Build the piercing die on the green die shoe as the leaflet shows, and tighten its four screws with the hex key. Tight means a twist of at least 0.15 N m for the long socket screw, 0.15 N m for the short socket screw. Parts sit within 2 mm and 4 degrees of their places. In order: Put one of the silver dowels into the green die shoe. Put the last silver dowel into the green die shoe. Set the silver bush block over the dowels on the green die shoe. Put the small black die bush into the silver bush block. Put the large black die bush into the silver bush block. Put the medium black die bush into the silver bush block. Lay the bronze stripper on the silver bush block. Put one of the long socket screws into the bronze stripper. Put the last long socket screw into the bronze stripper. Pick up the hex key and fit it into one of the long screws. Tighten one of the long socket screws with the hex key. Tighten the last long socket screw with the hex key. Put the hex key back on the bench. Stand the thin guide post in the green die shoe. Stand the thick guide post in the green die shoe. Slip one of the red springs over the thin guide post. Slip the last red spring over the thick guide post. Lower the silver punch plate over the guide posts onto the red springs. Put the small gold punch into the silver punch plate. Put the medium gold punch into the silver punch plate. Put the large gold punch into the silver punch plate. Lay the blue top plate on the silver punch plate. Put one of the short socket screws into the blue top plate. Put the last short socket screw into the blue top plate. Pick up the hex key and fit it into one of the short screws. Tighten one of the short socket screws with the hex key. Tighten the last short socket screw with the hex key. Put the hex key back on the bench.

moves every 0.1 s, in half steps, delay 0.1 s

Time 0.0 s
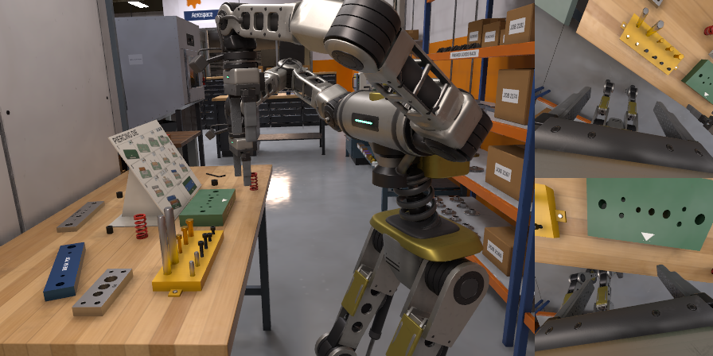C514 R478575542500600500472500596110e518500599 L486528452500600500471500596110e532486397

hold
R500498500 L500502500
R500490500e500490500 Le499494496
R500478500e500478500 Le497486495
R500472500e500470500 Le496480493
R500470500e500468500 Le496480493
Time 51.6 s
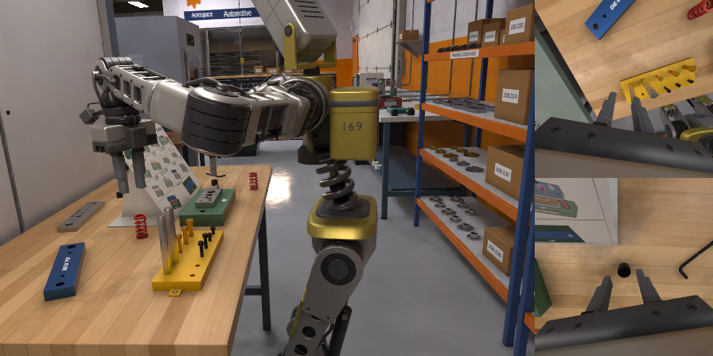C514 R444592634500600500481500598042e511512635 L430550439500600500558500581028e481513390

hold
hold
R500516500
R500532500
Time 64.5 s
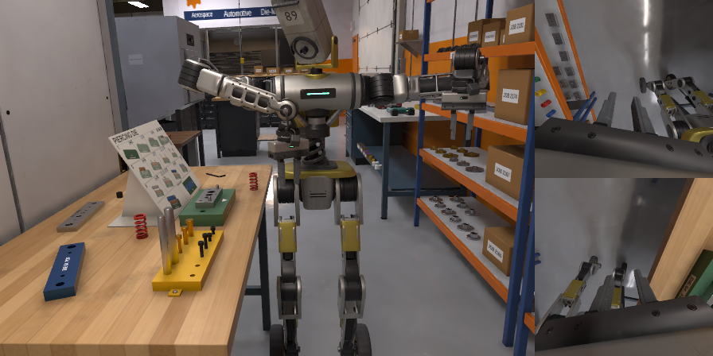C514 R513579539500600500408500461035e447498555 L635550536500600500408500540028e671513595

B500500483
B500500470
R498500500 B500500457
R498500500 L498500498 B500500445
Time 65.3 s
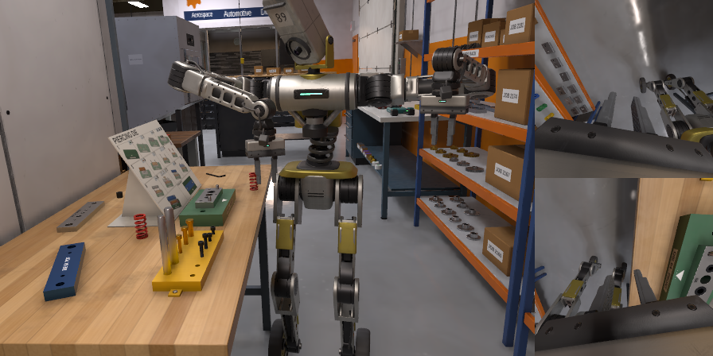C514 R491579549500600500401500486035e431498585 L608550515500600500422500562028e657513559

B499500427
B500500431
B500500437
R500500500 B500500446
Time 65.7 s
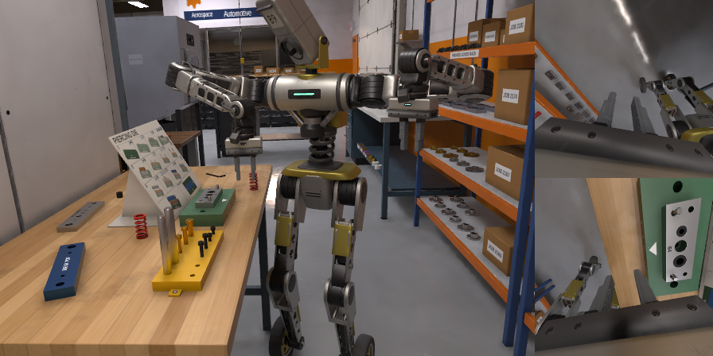C514 R476579562500600500400500507035e425498610 L583550504500600500437500577028e641513537

B500500458
B500500471
B500500484
R502500498 L502500500
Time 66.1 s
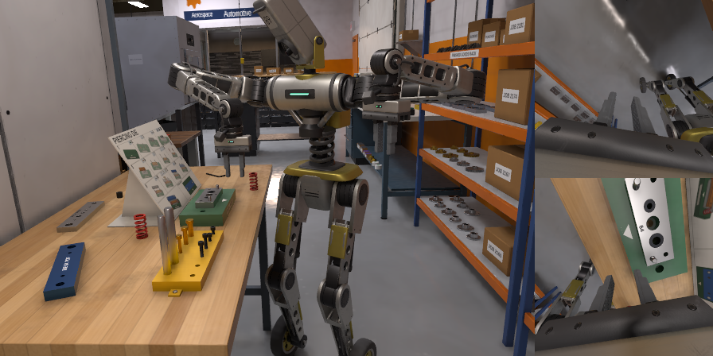C514 R469579570500600500402500519035e424498621 L569550500500600500446500584028e632513528

hold
hold
hold
hold
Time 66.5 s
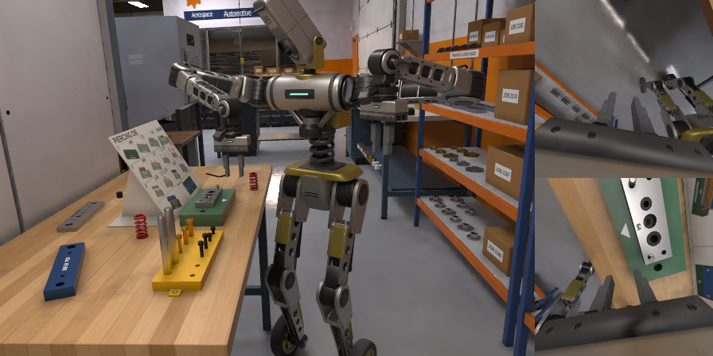C514 R469579570500600500402500519035e424498621 L569550500500600500446500584028e632513528

R485484507496500501503
R468466513490498502500
R451448521484498501500
R441436527480496502500
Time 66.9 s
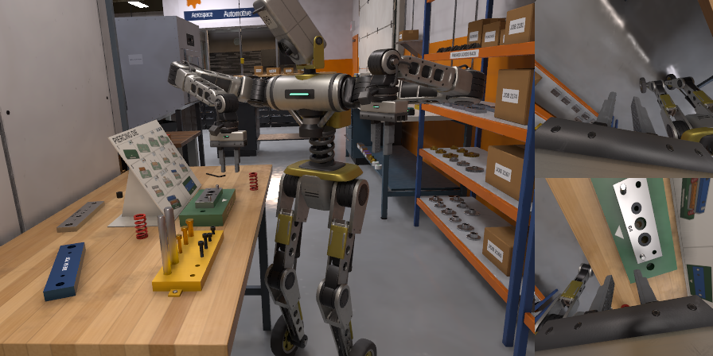C514 R463572573499600493402500518035e421496631 L569550499500600500446500584028e632513528

R433428531479496505500
R429426532477496505500
R425428531478496503500
R423430529478496503500
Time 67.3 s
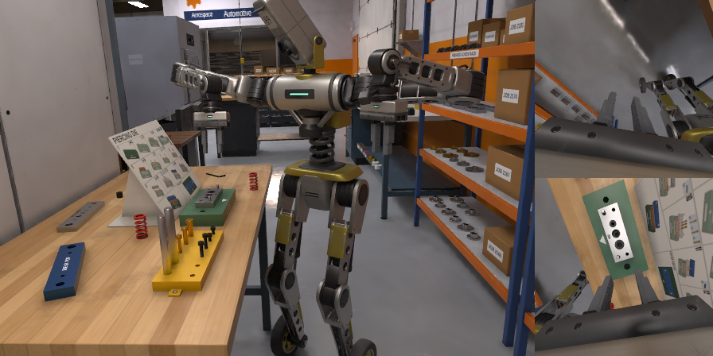C514 R448556580497597476401501515038e420498658 L569550500500600500446500584028e632513528

R418432528480498504500
R416434529482498504500
R414438527482498502500
R410442526482498502500
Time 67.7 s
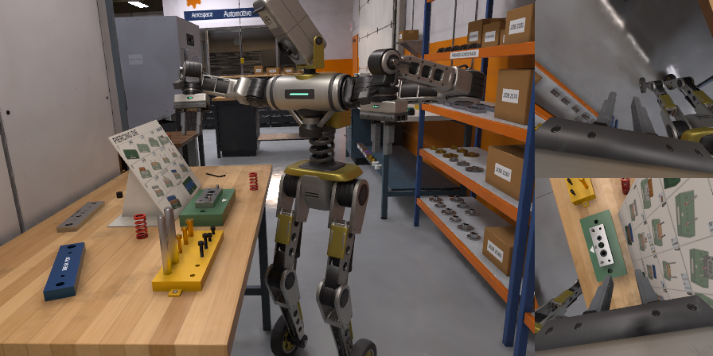C514 R430542586496592461401501513038e423506677 L569550500500600500446500584028e632513528

R407446525484498503500
R405448523484498503500
R403452524486498503500
R403454524486498503500
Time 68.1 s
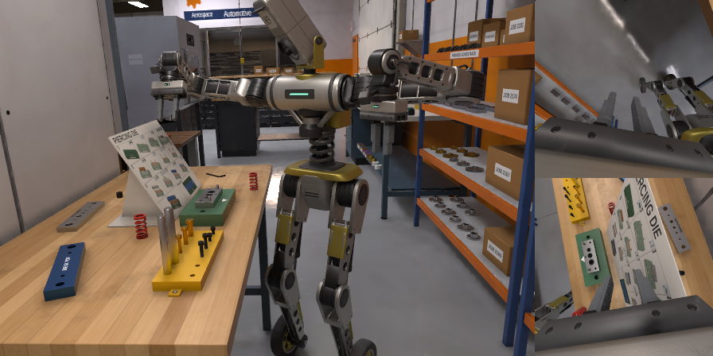C514 R409530591495587451401501511038e426510684 L569550500500600500446500584028e632513528

R402454522486498501500
R402454522486498501500e499490494
R402454522486498503500e495482487
R403454524486498503500e494474481
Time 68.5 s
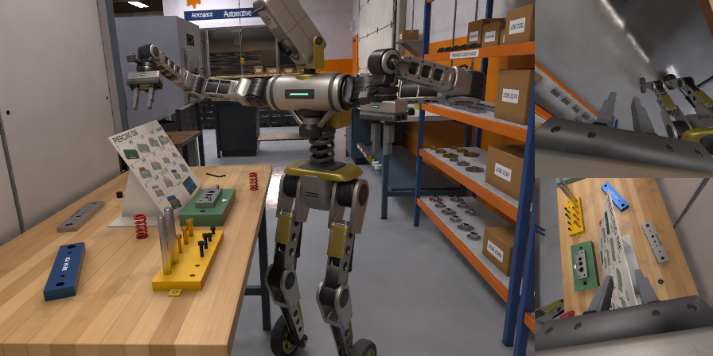C514 R388520596496581442400501509038e426508683 L569550500500600500446500584028e632513528

R403456524486500503500e490474474
R402460522486500503500e488474464
R406490521488498503500e490482465
R416524519488498503500
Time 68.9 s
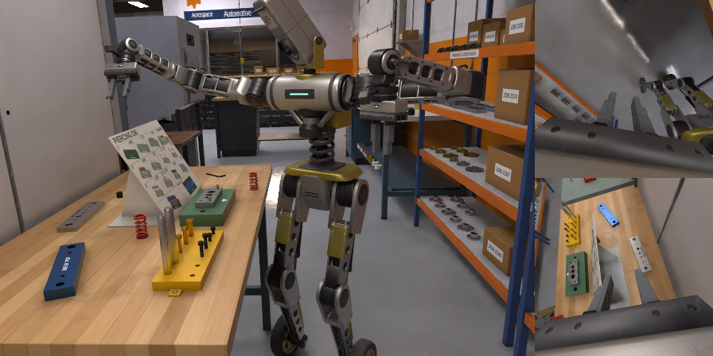C514 R368513602496575434400501507038e423503676 L569550500500600500446500584028e632513528

R447566512492500502500
R479598505
R494610501
R500610500
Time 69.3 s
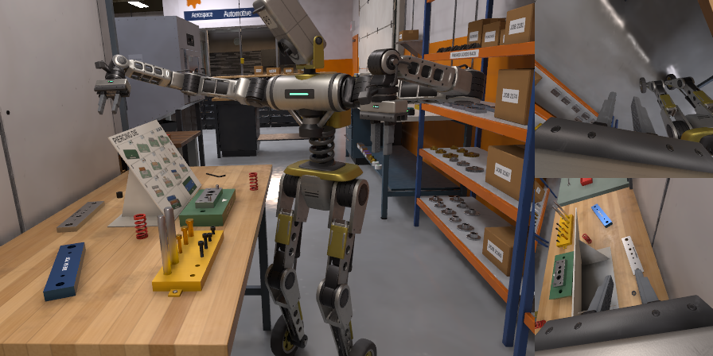C514 R360532603495573431400500507038e423509677 L569550500500600500446500584028e632513528

R500610500
R500612500
R500612500
R502610500
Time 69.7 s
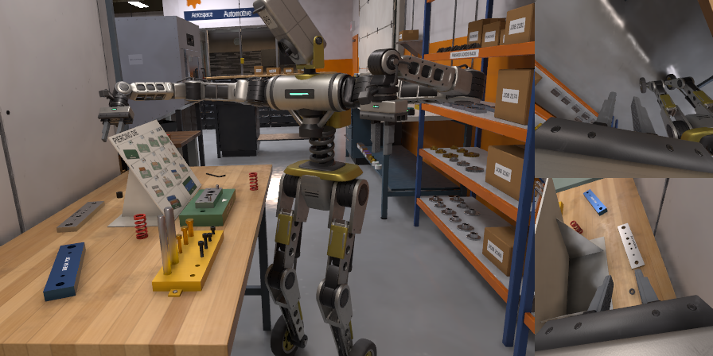C514 R360556603495573431400500507038e424514680 L569550500500600500446500584028e632513528

R500610502e496512491
R500608500e493512485
R500602500e489516478
R500594500
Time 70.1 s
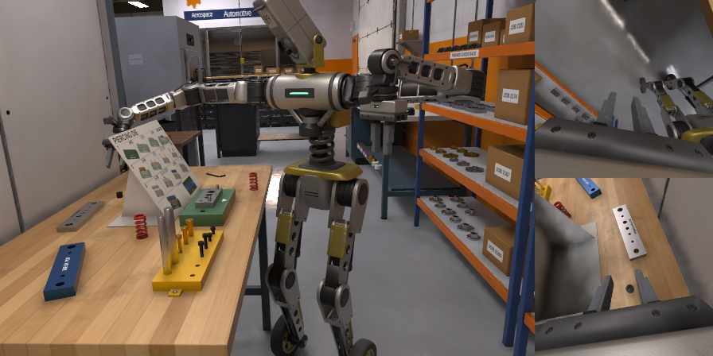C514 R361579603495573431400500507038e422518676 L569550500500600500446500584028e632513528

R500570500
R500550500
R500526502
R500508500
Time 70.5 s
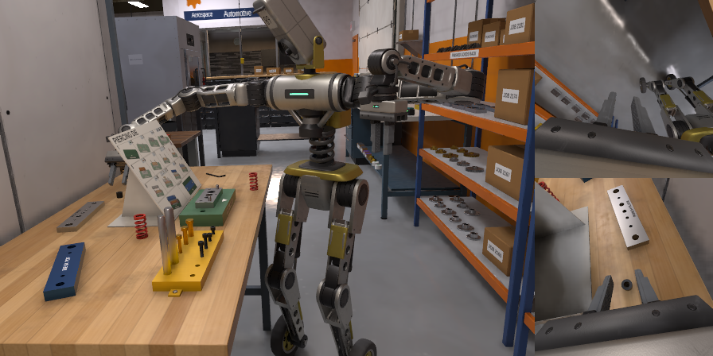C514 R361591603495573431400500507038e421521673 L569550500500600500446500584028e632513528

hold
hold
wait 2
R500516500e502514498
R500530500e501526496
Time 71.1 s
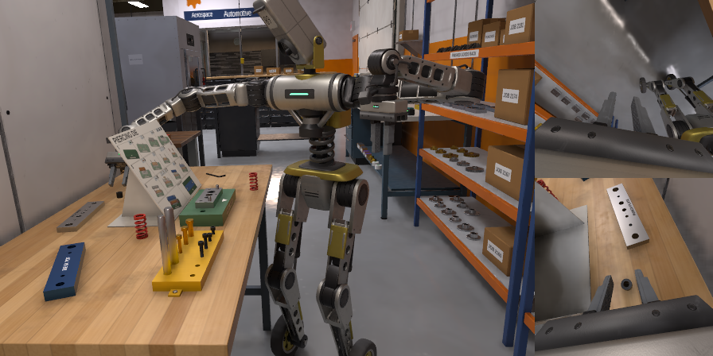C514 R361591603495572431400500507038e421522672 L569550500500600500446500584028e632513528

R502538500
R500530500
R500518500
hold
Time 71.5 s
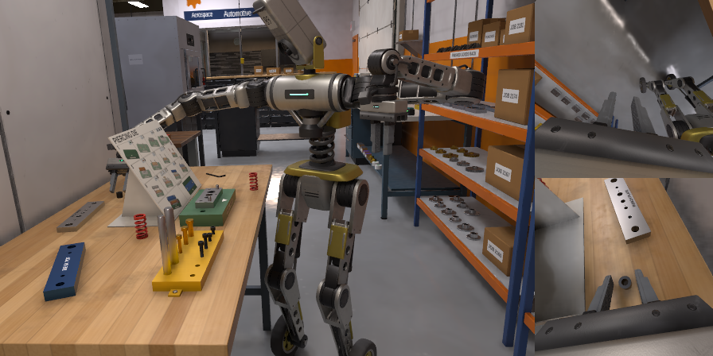C514 R361598603495573431400500507038e421526671 L569550500500600500446500584028e632513528

hold
R500498500500500500461
hold
hold
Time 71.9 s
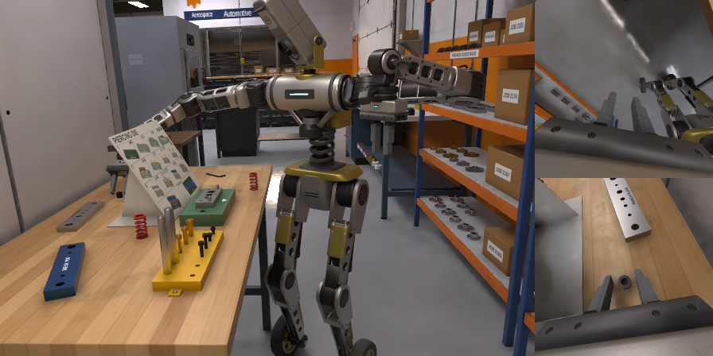C514 R361598603495572431400500507021e421526671 L569550500500600500446500584028e632513528

hold
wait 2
R500478500
R500452500e507488523
R500424500
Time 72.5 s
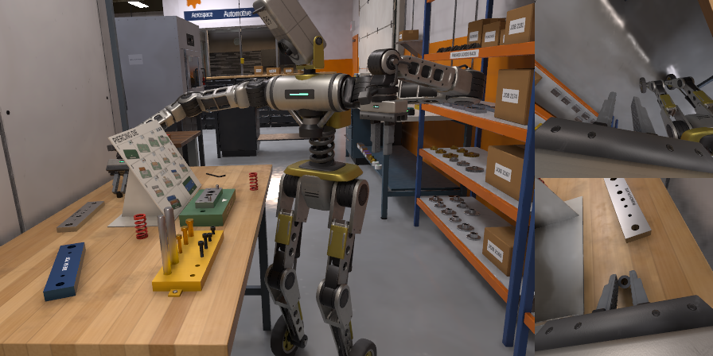C514 R361595603495573431400500507021e421525673 L569550499500600500446500584028e632513528

R500408502
R500394500
R500390500
R500388500
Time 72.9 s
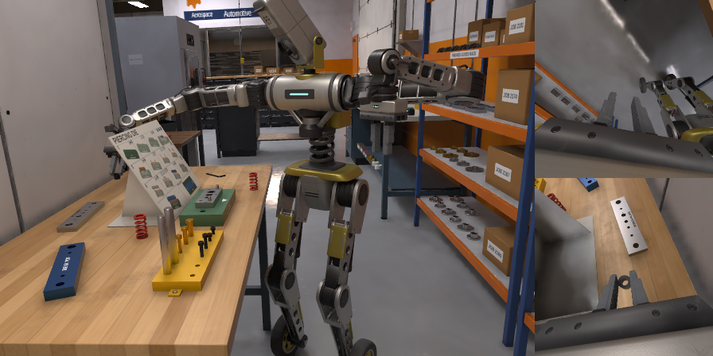C514 R361574603495573431400500507021e423519679 L569550500500600500446500584028e632513528

R500390500
R500390498
R502390498
R505390497
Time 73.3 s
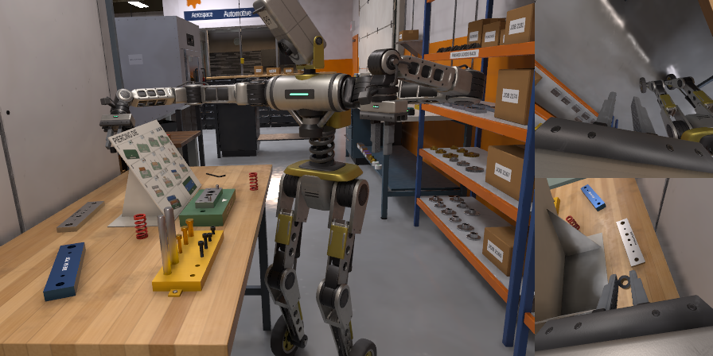C514 R361550603495573431400500507021e424516680 L569550500500600500446500584028e632513528

R513394493
R536410478500496500500
R563430461500494500500e505486505
R584458453498492500500e507490515
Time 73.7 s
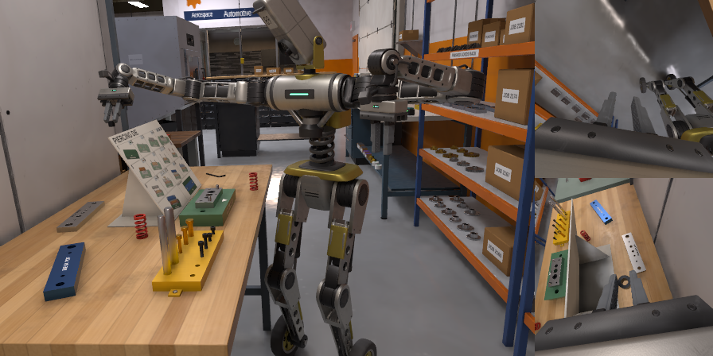C514 R366529600496573431400500506021e423513679 L569550500500600500446500584028e632513528

R593480449498492500500
R597492446500492498500
R597494446500492498500
R599494445500490498500
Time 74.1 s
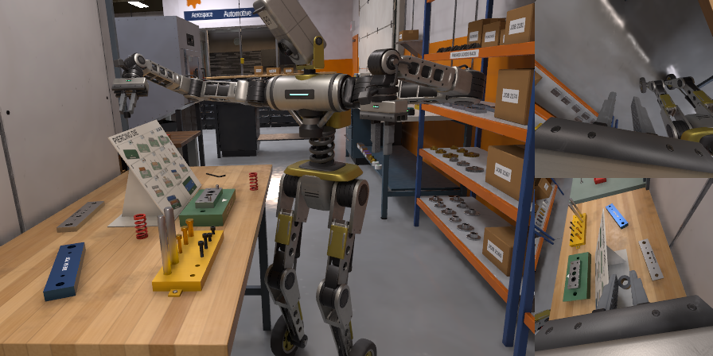C514 R386525589499573431400500501021e425513681 L569550500500600500446500584028e632513528

R599492445500490500500
R598492444500490500500
R599494445500490500500
R599494445500492500500
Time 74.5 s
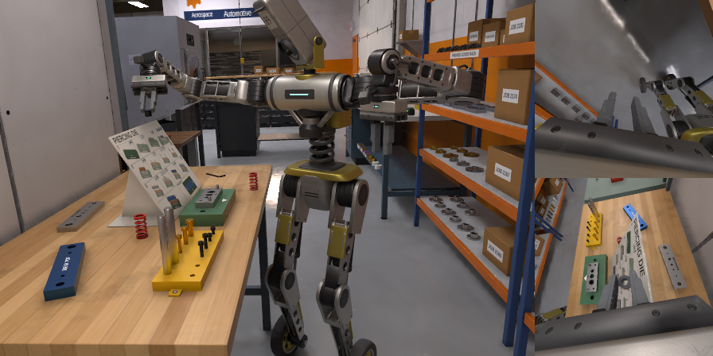C514 R407523577504573431400500494021e423511678 L569550500500600500446500584028e632513528

R597492446498492500500e489482468
R599492445498490498500e489474457
R599494445500490498500
R597498446500492500500
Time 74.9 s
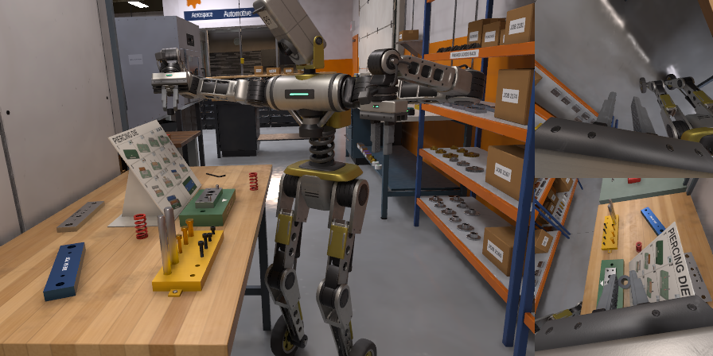C514 R429522565509572431401500487021e420507668 L569550500500600500446500584028e632513528

R593506449500492500500
R580536456500492500500
R560568466
R533592482
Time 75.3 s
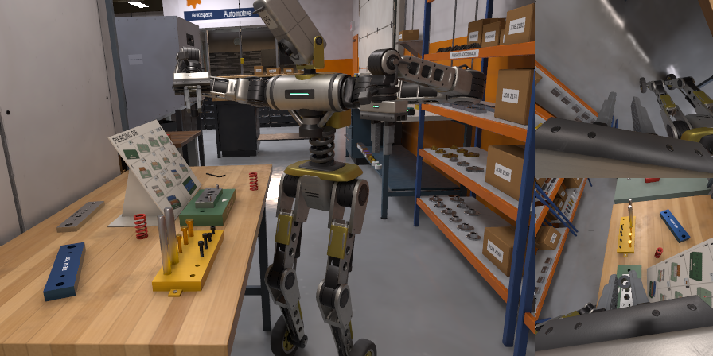C514 R447527554512573432402499482021e418506657 L569550499500600500446500584028e632513528

R513606495e497528503
R502612500
R498610500500498500500
R498610502
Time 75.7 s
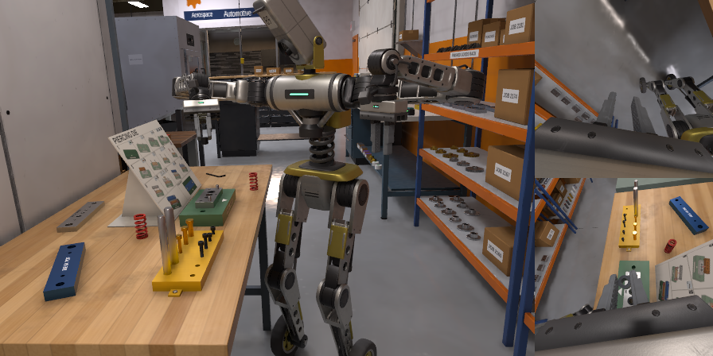C514 R450550553512572432402500481021e417513657 L569550500500600500446500584028e632513528

R498610502
R500602500
R500592500e500530490
R500572502
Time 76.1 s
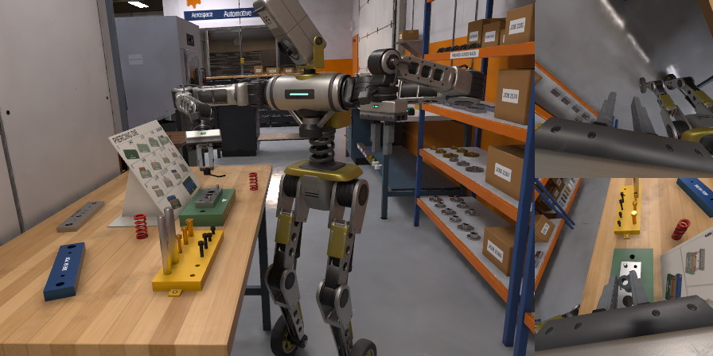C514 R450573553513572432402500481021e417521656 L569550500500600500446500584028e632513528

R500550502
R500526500
R500508500
hold
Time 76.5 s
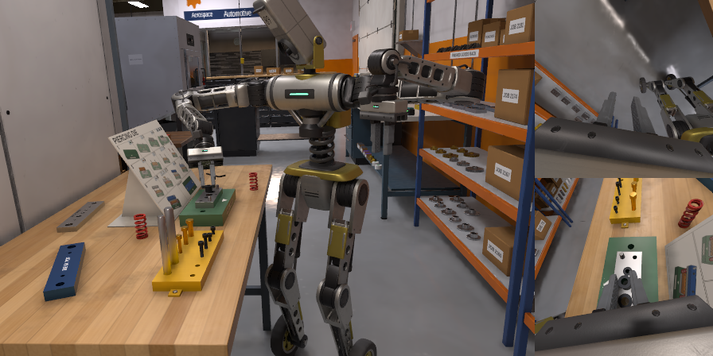C514 R450582553513572432402500481021e417524655 L569550500500600500446500584028e632513528

hold
R500506500
R500514500500500498500
R500516500
R500512498
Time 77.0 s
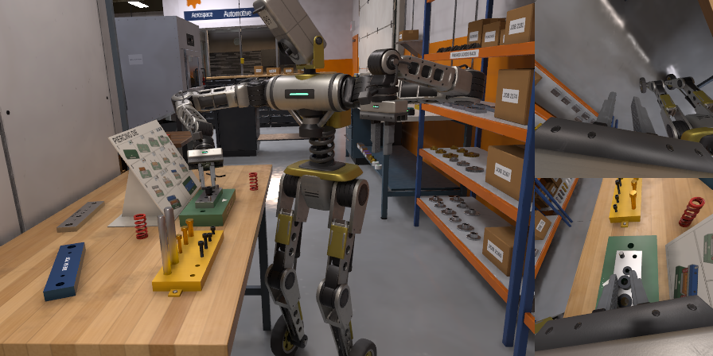C514 R450584553513572432402500481021e417525655 L569550500500600500446500584028e632513528

R500512500
R500514500
hold
R500502500
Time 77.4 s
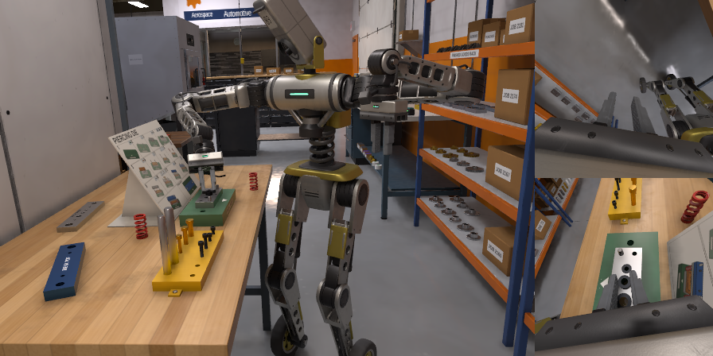C514 R450587553513572432402500481021e417526654 L569550500500600500446500584028e632513528

hold
hold
R500500500500500500511
hold
hold
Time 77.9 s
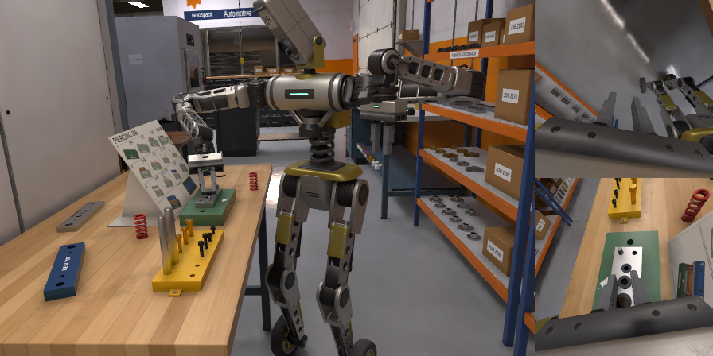C514 R450587553513572432402500481032e417526654 L569550500500600500446500584028e632513528

hold
R500490500
R500470500
R497454503500502500500
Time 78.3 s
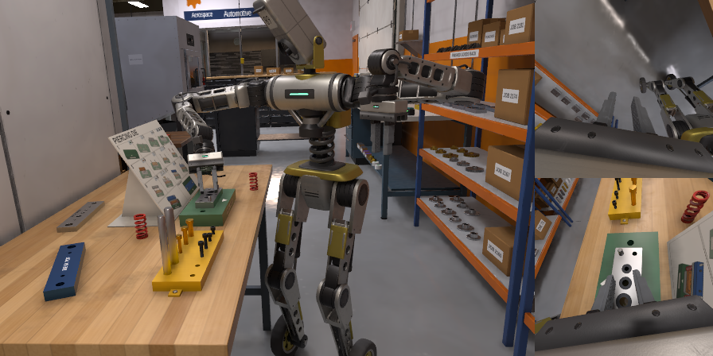C514 R450584553513572432402500481032e417525655 L569550500500600500446500584028e632513528

R490446510502506502500
R477438524506512501540
R461430537511518502540
R451424548513524501534
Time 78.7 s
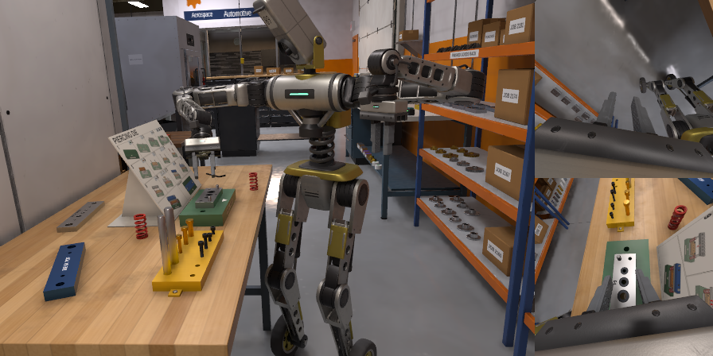C514 R445570558507575434401500490070e418519661 L569550499500600500446500584028e632513528

R448422552515528501500
R447422557516530499500e513466542
R447422559518532498500
R445424559518532498500
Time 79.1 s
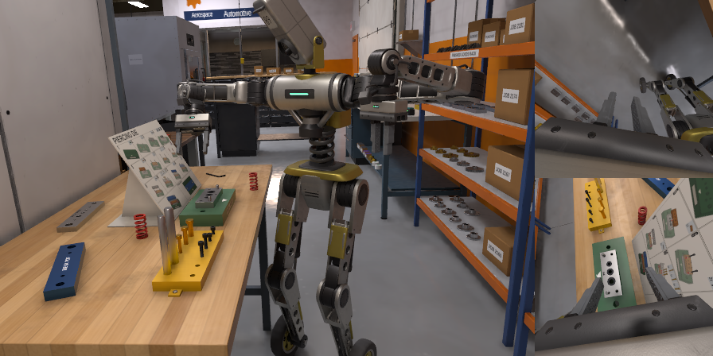C514 R434553570494582443401500511074e420513671 L569550500500600500446500584028e632513528

R444428560518534496500
R444432562520534496500
R446438561519534494500
R444444562517534494500
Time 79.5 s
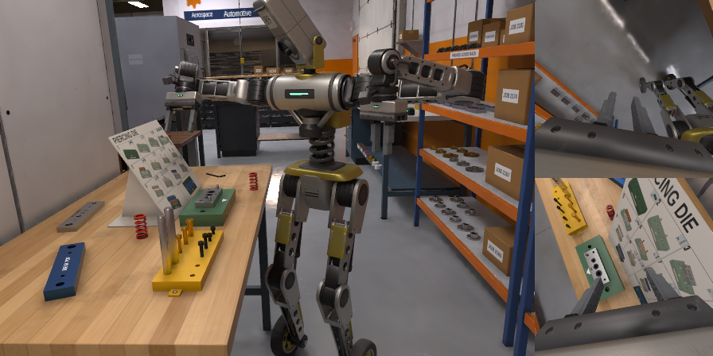C514 R423539583484589457406501535074e422510675 L569550500500600500446500584028e632513528

R440448564517534492500
R437452569517534492500
R434458572516536490500
R431466577516536490500
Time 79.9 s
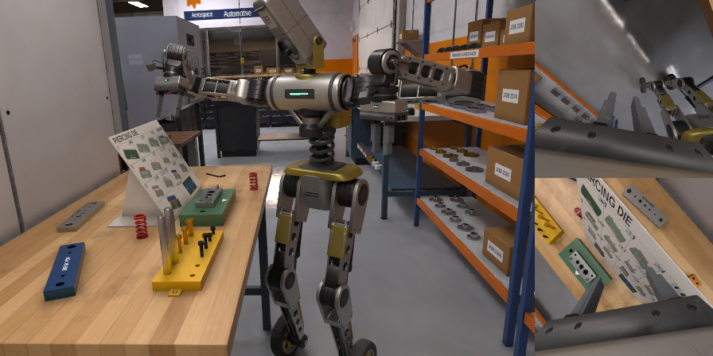C514 R410528598481594472418501558074e423509677 L569550500500600500446500584028e632513528

R429476579516534488500
R430486581514534489500
R430498581514534489500
R432512583513536487500
